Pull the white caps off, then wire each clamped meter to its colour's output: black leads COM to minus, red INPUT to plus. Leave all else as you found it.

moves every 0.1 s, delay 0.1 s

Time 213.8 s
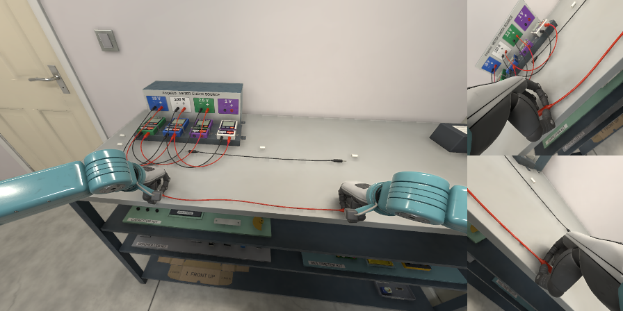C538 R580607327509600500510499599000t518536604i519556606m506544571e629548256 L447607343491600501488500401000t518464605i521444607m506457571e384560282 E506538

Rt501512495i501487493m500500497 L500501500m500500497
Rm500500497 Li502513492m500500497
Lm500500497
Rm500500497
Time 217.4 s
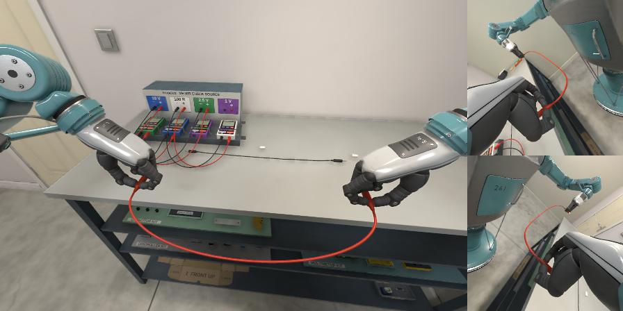C538 R560565303501600500401501512000t519536605i519556607m506545562e630537253 L458565314500600500401500512000t518464605i519444608m506455562e382547283 E506538

B516506500
B526511500
B536515500
Rt501512495 B545519500
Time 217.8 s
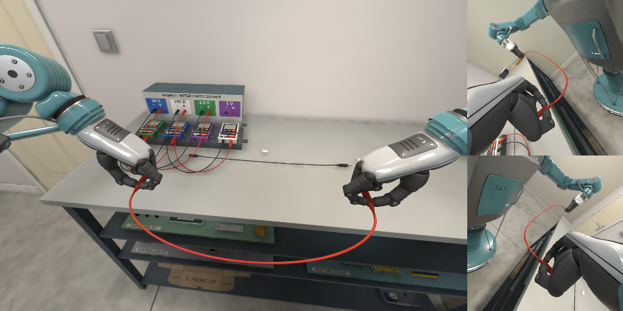C538 R560565303501600500401501512000t519536605i519556607m506545562e630537254 L458565314500600500401500512000t518464605i519444608m506455562e382547284 E506538

B552522500
B556524500
B559524500
B560525500
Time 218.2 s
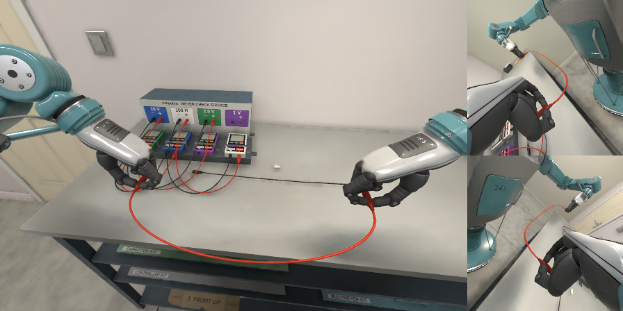C538 R560565303501600500401501512000t519536606i519556607m506545562e630537253 L458565314500600500401500512000t518464605i519444608m506455562e382547283 E506538

B559525500
B557524500
B552521500
B545519500
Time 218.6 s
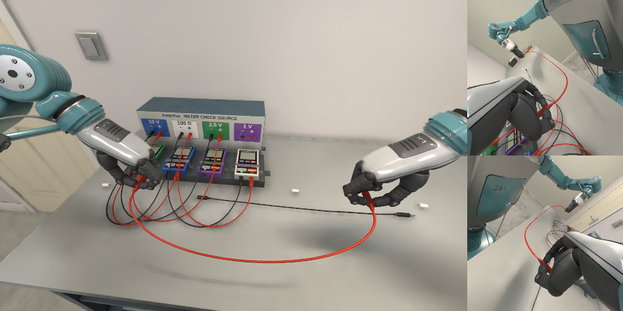C538 R560565303501600500401501512000t519536606i519556607m506545562e630537253 L458565314500600500401500512000t518464605i519444608m506455562e383547283 E506538

Lt503488494i502514491 B538516500
B529512500
B519508500
B508503500
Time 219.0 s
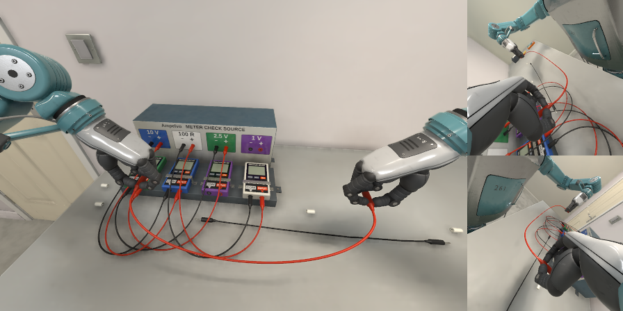C538 R560565303501600499401501512000t519536606i519556607m506545562e630537253 L458565314500600500401500512000t519464605i520445608m506455562e382547283 E506538

hold
Rt500511494i503486490
L500500500
hold
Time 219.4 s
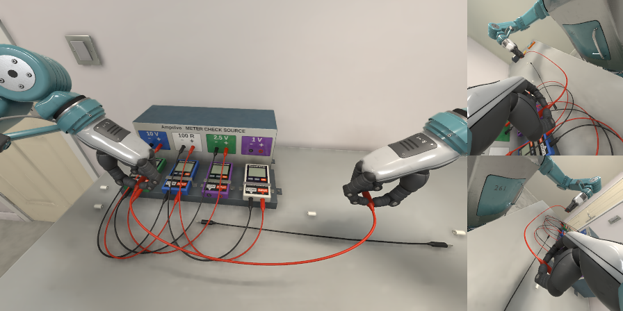C538 R560565303501600500401501512000t519536606i519556607m506545562e630537253 L458565314500600500401500512000t519464605i520445608m506455562e382547283 E506538

hold
hold
hold
hold
